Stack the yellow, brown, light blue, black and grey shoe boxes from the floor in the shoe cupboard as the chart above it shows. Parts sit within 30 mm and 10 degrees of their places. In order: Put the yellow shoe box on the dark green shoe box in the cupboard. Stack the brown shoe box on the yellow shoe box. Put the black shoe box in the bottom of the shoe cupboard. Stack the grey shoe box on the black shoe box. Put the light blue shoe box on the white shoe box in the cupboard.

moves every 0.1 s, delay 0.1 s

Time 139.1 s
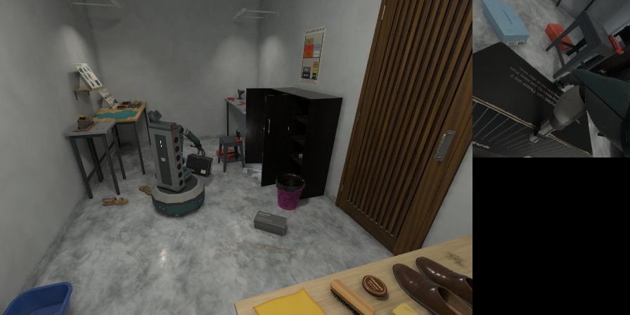C524 R387767864493599485542517589096t515484621i521609623m504608625e353655782

B511501576
B510501573
Rt497531503 B509501569
B509501566
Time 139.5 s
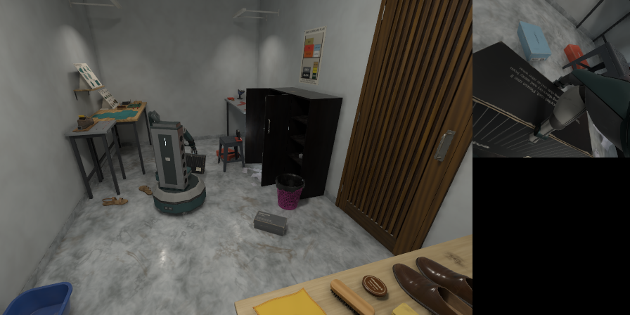C524 R363767876496599484521517596096t515484621i521609623m504608625e349655788

B509501563
B509501560
B508501556
B507501552
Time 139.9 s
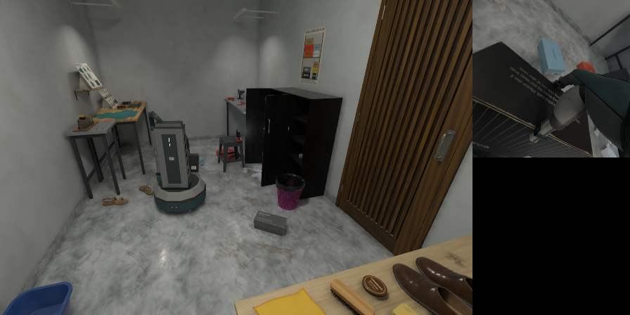C524 R341767881500599483502517599096t515484621i521609623m504608625e344655793

B507501548
B506501544
B505501539
B505501535
